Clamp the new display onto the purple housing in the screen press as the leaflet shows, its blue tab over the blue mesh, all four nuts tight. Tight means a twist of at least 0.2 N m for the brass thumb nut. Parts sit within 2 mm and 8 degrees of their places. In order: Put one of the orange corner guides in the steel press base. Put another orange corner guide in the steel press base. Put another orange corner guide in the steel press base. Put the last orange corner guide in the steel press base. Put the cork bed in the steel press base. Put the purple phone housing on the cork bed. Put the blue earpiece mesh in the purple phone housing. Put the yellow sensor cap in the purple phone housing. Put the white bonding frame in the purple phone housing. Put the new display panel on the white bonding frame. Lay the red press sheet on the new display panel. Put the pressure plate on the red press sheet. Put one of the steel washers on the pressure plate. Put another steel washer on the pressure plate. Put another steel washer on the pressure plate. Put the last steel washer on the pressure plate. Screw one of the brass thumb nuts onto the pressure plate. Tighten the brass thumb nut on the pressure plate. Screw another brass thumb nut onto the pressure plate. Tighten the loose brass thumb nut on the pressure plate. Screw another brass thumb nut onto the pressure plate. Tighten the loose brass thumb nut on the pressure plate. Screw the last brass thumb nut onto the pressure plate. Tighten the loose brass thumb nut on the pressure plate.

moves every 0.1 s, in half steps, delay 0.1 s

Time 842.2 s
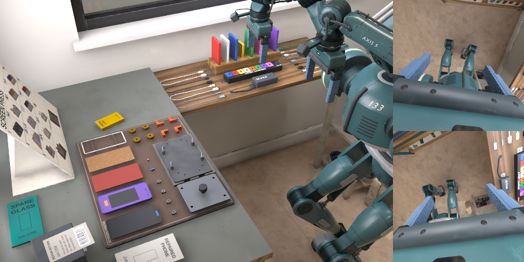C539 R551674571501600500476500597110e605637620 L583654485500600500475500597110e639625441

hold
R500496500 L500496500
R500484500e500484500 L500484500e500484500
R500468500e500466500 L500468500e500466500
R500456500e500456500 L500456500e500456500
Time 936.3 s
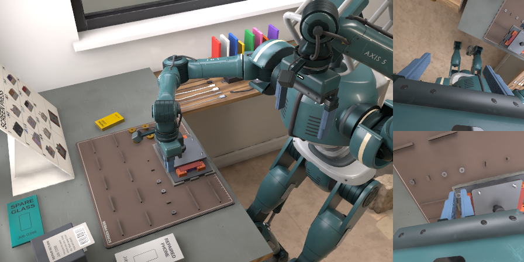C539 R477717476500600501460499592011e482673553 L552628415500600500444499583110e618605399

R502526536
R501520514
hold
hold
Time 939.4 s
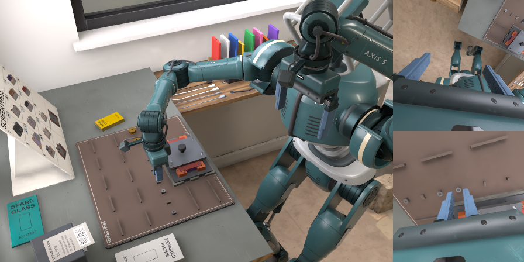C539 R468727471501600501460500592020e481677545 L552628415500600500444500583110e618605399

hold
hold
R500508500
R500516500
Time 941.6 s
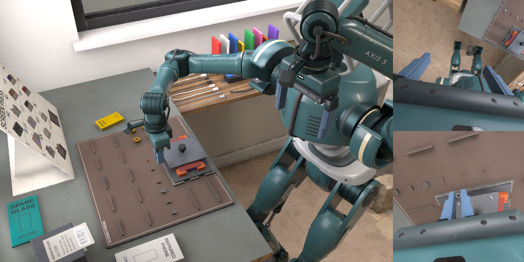C539 R469717487501600500460500592011e483672560 L552628415500600500444499583110e618605399

R506504593
R504516564
R502524532
R501518512
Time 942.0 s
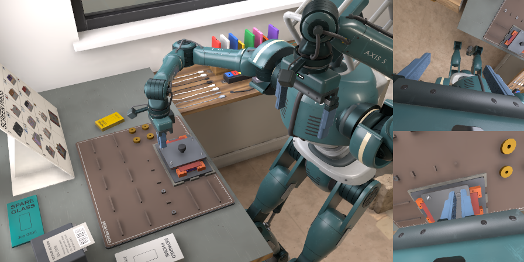C539 R469720501501600500460500592011e488672574 L552628415500600500444499583110e618605399

hold
hold
hold
R498504500
R498508500
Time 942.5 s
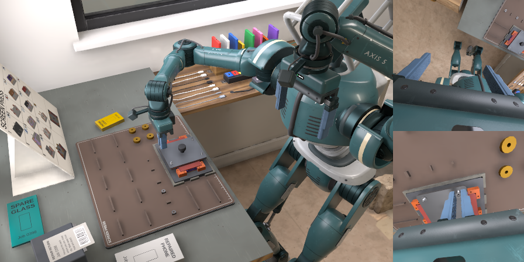C539 R469721502501600500460500592011e488673574 L552628415500600500444499583110e618605399

R500510500
R500508500
R500508500
R500508500
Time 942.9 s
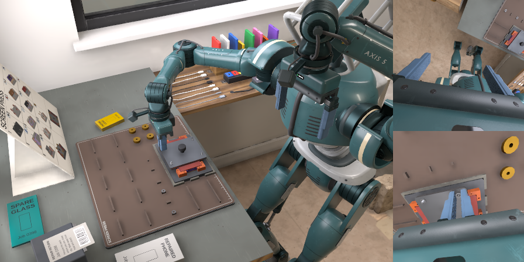C539 R469723502501600500460500592011e488673574 L552628415500600500444499583110e618605399

R500506500
hold
hold
hold
R500500500500498500509
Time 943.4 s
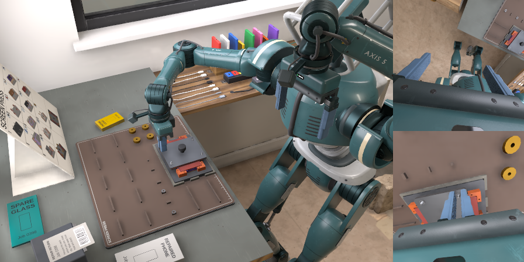C539 R469724502501600500460500592011e488674574 L552628415500600500444499583110e618605399

hold
hold
hold
R502486500
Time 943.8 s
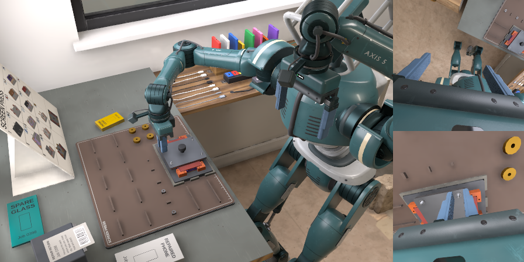C539 R469724502501600500459500591020e488674574 L552628415500600500444499583110e618605399

R502464500
R502456472
R503464422
R506482386
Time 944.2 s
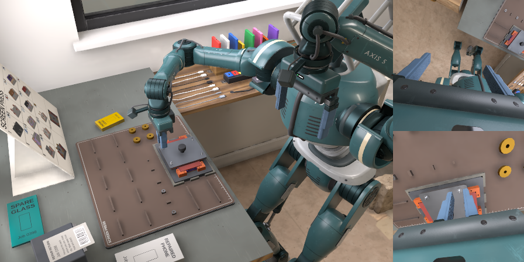C539 R470717497501600500459500591020e485672567 L553627416500600500444500583110e618605399

R506498374
R508520376
R508540384
R506552410
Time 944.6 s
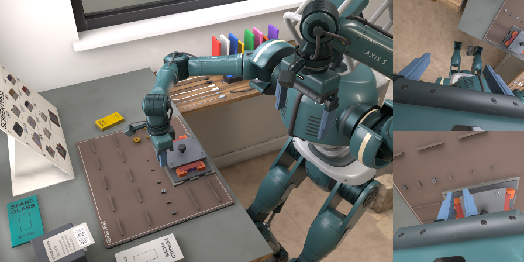C539 R472718470501600501459500591020e481674541 L552628415500600500444500583110e618605399

R501552450
R499540480
hold
hold
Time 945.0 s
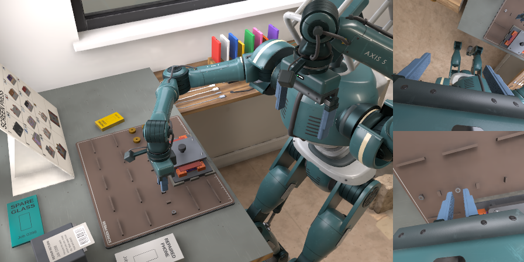C539 R472727460501600501459500591020e482677535 L552628415500600500444500583110e618605399

hold
R498508500
R498516500
R500520500
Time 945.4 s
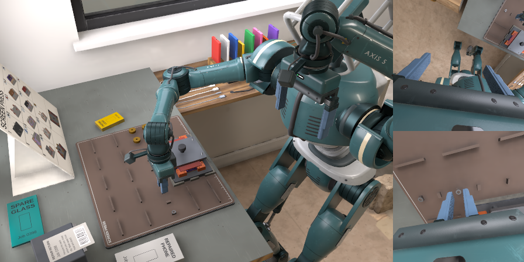C539 R472729460501600500459500591020e482678535 L552628415500600500444499583110e618605399

R500518500
R500512500
hold
hold
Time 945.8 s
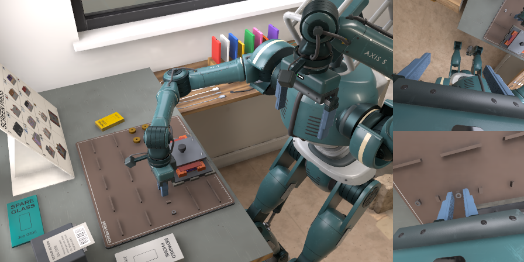C539 R472732460501600500459500591020e482679535 L552628415500600500444499583110e618605399

hold
R500500500500500500489
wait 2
R500496502
R504474504
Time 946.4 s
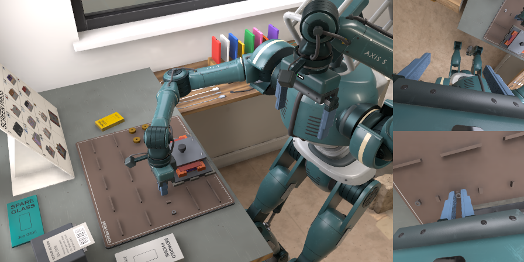C539 R472732460501600500459500591012e482679535 L552628415500600500444499583110e618605399

R511452511e495472510
R536438536
R562438568
R576456587
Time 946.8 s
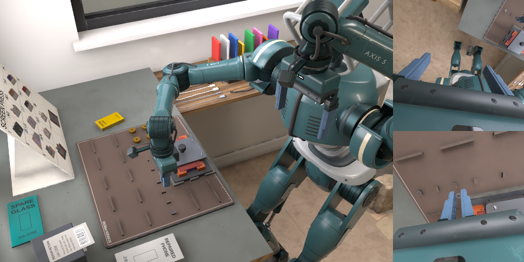C539 R477721466501600500459500591011e481673544 L552628415500600500444499583110e618605399

R584478594
R588496596
R586506592
R562520568
